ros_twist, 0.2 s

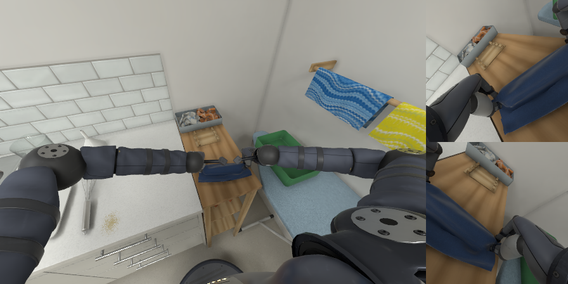R 467 -317 925, 0 0 -100, 99 -16 0, 0, tips 15 36 125, 17 49 125, 6 45 63, -10 43 56, -22 42 51. L 516 -112 925, 0 -1 -100, -95 30 0, 0, tips 11 -39 124, 17 -52 126, 6 -45 63, -10 -43 56, -22 -42 51. Base. Head -20 46. Camera 124 -28 1512, 66 -24 -71, -34 -94 0

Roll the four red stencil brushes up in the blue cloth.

right_twist: {linear: {x: 0.005, y: -0.002, z: 0.020}, angular: {x: 0.00, y: 0.00, z: 0.00}}
right_gripper: {position: 0.000}
right_thumb: {thumb_x: 0.000, thumb_y: 0.000, thumb_z: 0.000}
right_index: {index_x: 0.000, index_y: 0.000, index_z: 0.000}
right_middle: {middle_x: 0.000, middle_y: 0.000, middle_z: 0.000}
right_ring: {ring_x: 0.000, ring_y: 0.000, ring_z: 0.000}
right_little: {little_x: 0.000, little_y: 0.000, little_z: 0.000}
left_twist: {linear: {x: 0.001, y: 0.002, z: 0.026}, angular: {x: -0.01, y: 0.00, z: 0.04}}
left_gripper: {position: 0.000}
left_thumb: {thumb_x: 0.000, thumb_y: 0.000, thumb_z: 0.000}
left_index: {index_x: 0.000, index_y: 0.000, index_z: 0.000}
left_middle: {middle_x: 0.000, middle_y: 0.000, middle_z: 0.000}
left_ring: {ring_x: 0.000, ring_y: 0.000, ring_z: 0.000}
left_little: {little_x: 0.000, little_y: 0.000, little_z: 0.000}
cmd_vel: {linear: {x: 0.000, y: 0.000}, angular: {z: 0.00}}
head: {pan: 0.00, tilt: 0.00}
